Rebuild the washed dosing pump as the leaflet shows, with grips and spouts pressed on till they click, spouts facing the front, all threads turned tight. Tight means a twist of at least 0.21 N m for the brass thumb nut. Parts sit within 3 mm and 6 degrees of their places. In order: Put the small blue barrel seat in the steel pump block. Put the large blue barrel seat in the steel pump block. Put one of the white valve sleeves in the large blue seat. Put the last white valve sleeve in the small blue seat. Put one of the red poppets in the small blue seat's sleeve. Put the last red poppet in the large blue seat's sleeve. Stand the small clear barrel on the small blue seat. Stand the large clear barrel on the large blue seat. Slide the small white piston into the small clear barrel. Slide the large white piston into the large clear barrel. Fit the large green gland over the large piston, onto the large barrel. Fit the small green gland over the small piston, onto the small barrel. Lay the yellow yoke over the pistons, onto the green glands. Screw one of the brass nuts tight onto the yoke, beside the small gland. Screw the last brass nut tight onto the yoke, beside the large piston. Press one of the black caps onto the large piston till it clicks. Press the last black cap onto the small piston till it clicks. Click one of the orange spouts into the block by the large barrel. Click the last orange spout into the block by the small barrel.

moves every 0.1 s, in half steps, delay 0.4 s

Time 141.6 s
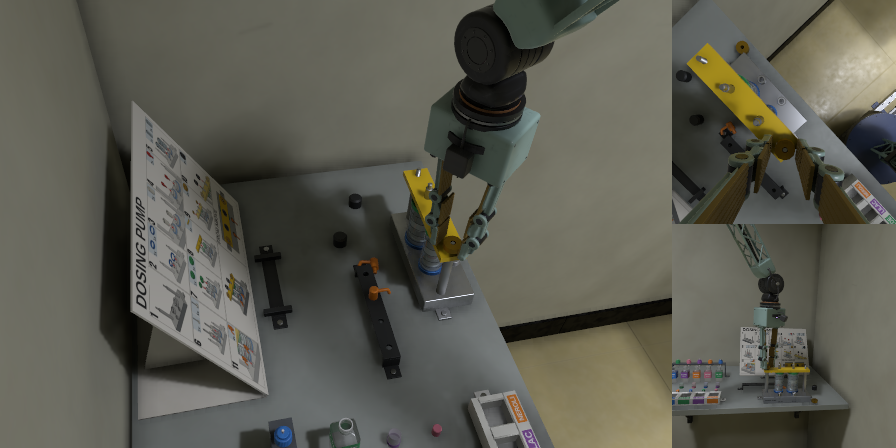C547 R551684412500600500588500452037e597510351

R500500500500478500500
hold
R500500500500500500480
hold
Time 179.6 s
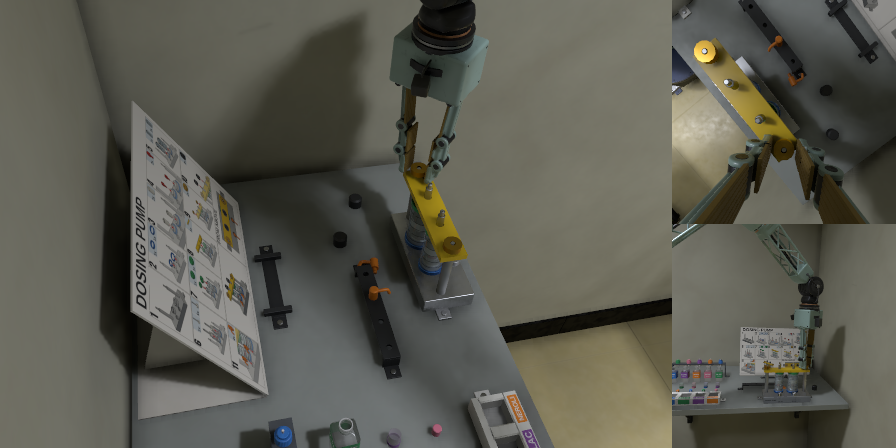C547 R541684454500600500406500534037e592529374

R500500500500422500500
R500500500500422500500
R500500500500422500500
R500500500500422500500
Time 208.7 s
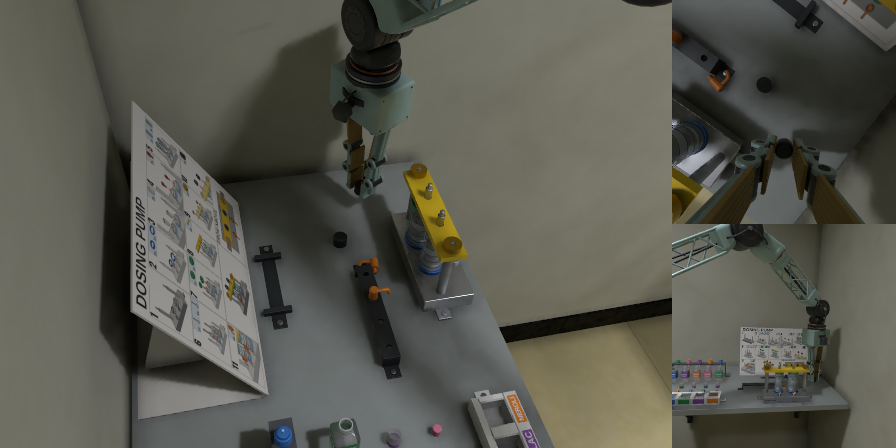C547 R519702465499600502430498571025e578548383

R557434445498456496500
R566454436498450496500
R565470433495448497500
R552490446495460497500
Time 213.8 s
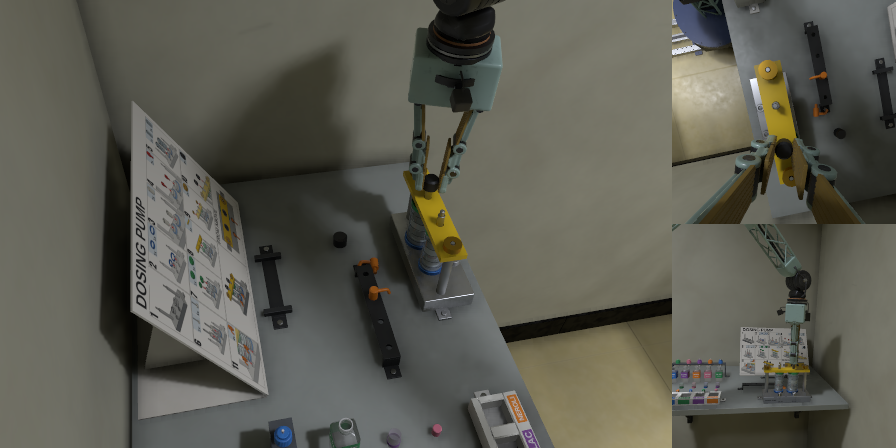C547 R544679440500600500401500512025e596519365

hold
hold
hold
R500494500
R500480500
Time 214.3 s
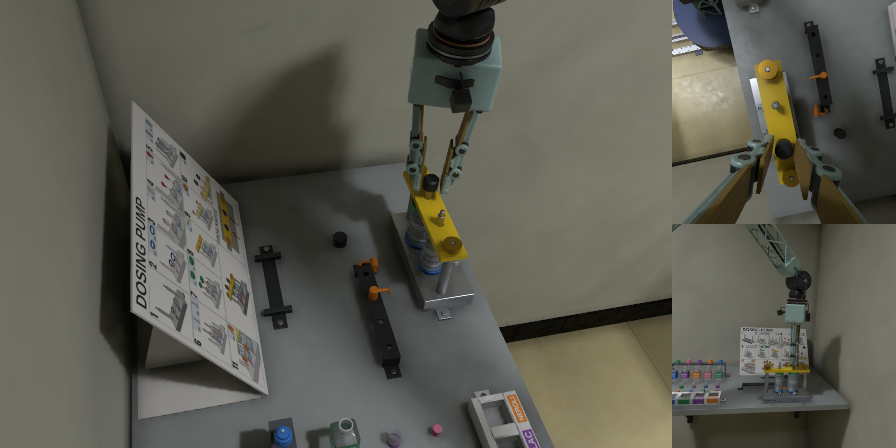C547 R544679440500600500401500512033e596520365

R500472500
R500474500
R499482502
hold
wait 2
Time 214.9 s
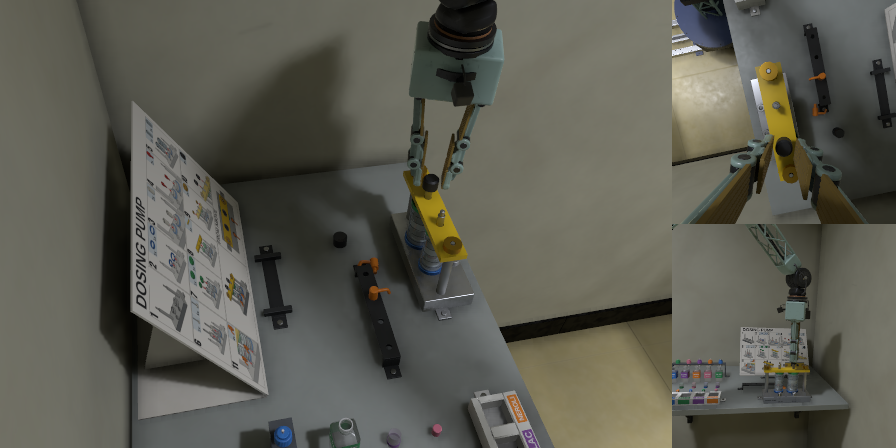C547 R544675440500600500401500512033e597517363

R501500498500500500467
hold
hold
hold
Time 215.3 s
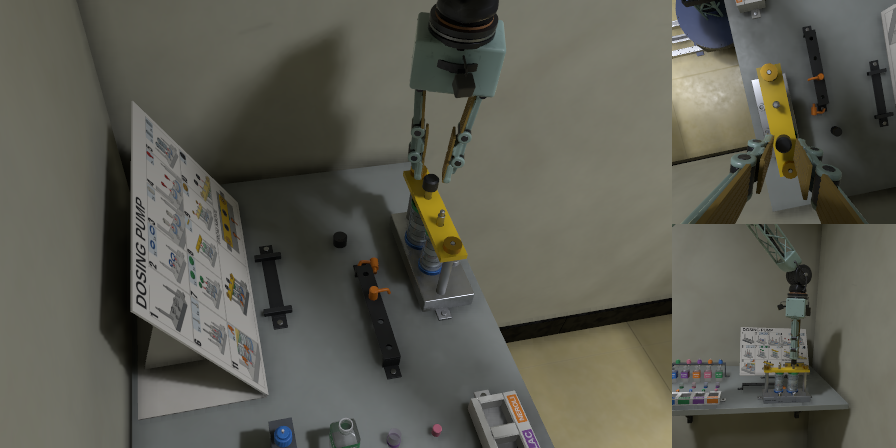C547 R544673441500600500401500512033e597517363

hold
hold
hold
hold
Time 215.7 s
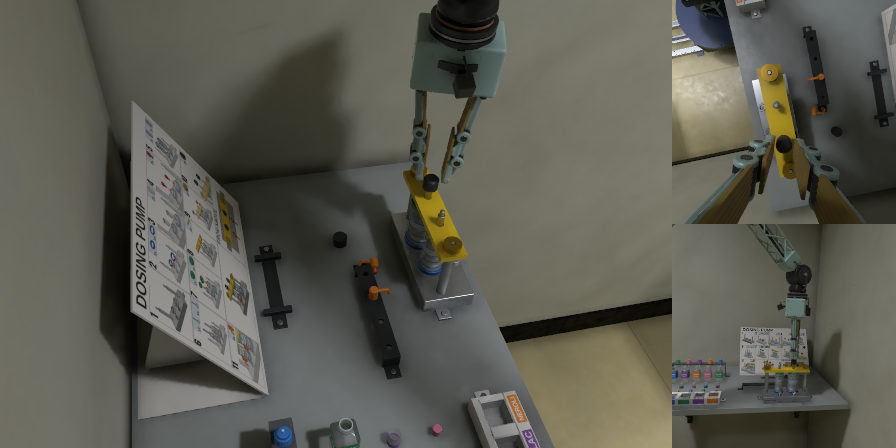C547 R544673440500600500401500512016e597517362

R500506500
R500514500
R500520500
R500520500
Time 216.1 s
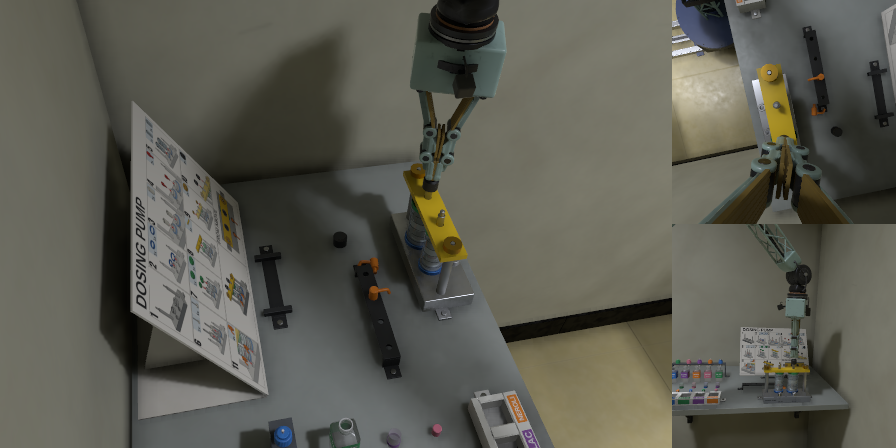C547 R544673440500600500401500512000e597517362

R500524500
R500532500
R500534500
hold
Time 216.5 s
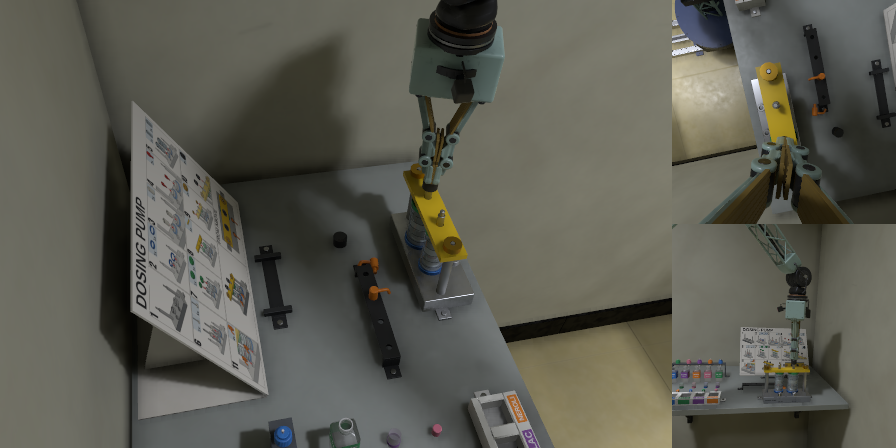C547 R544675440500600500401500512000e596518363

hold
R500522500
R500512500
R500502500
R500496500500500500527
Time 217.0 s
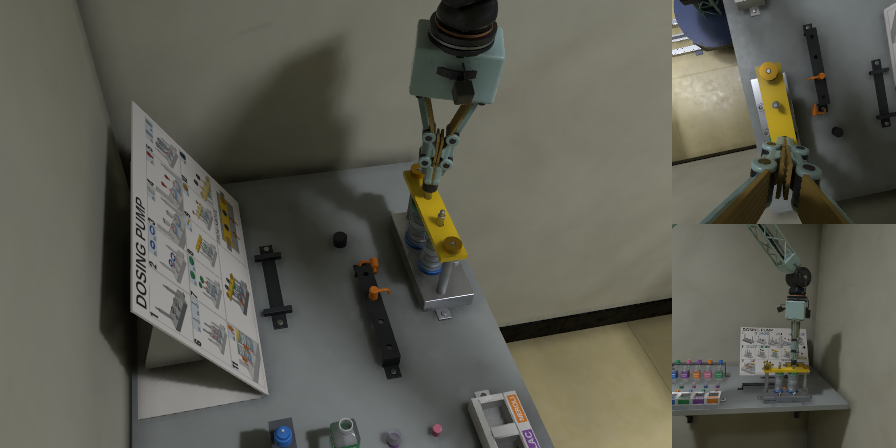C547 R544676441500600500401500512000e596518364

R500494500
hold
hold
hold
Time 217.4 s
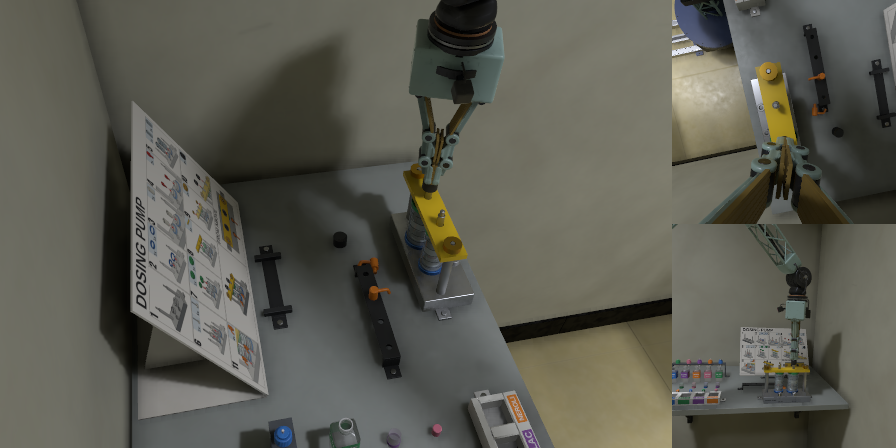C547 R544675441500600500401500512000e597518363

hold
R500502500
R500510500
R500518500
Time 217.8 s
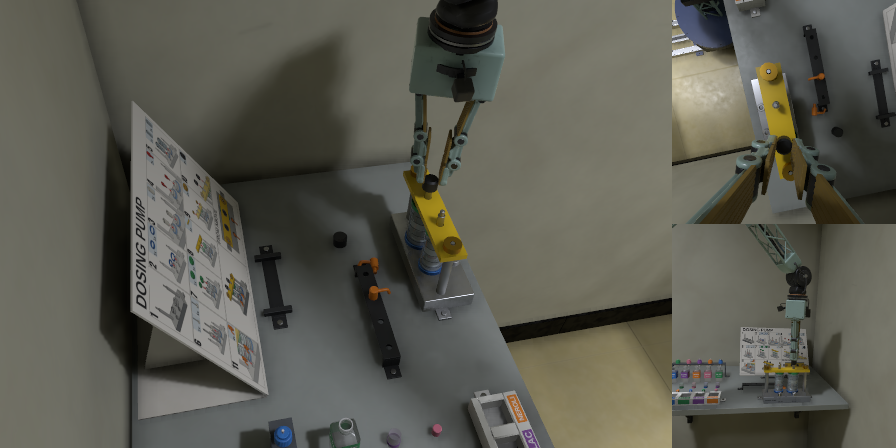C547 R544675441500600500401500512033e597518363

R500520500
R500514500
R500508500
hold
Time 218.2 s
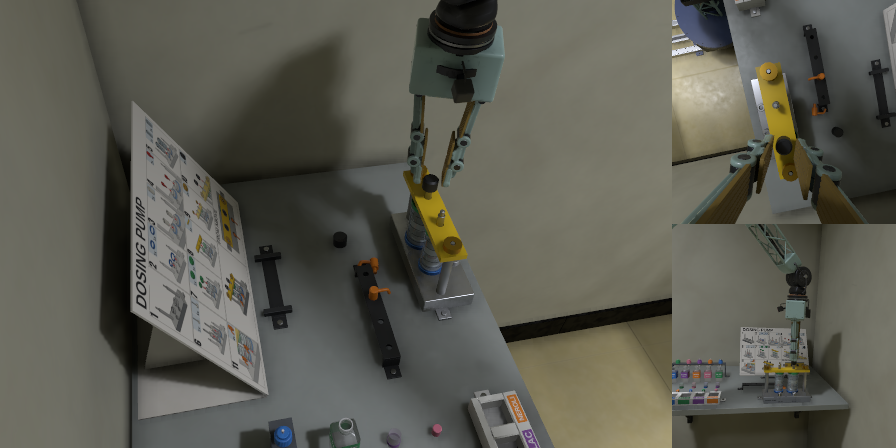C547 R544677440500600500401500512033e596519364

hold
R500498500500500500482
hold
R500500500
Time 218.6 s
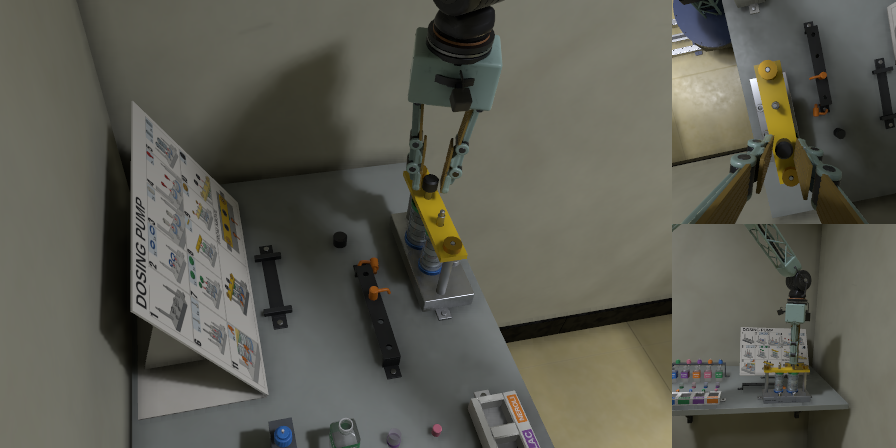C547 R544679440500600500401500512033e596519365

hold
hold
hold
hold
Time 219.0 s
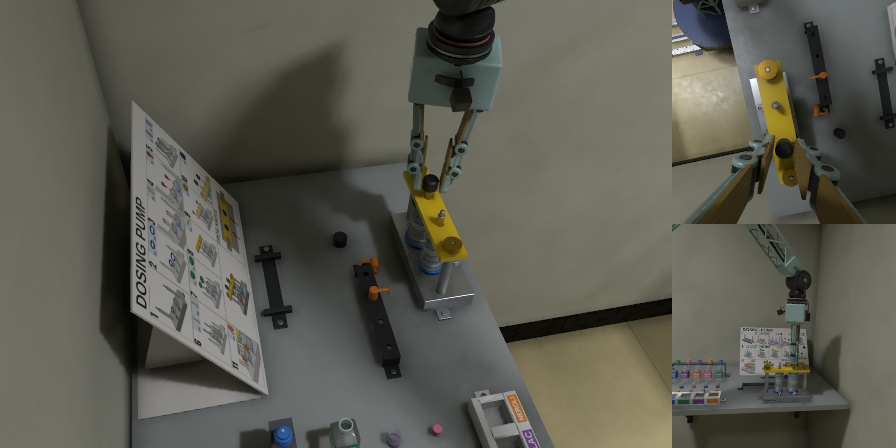C547 R544679440500600500401500512025e596519365

hold
hold
hold
R499502502
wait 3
R500486500
R500470500
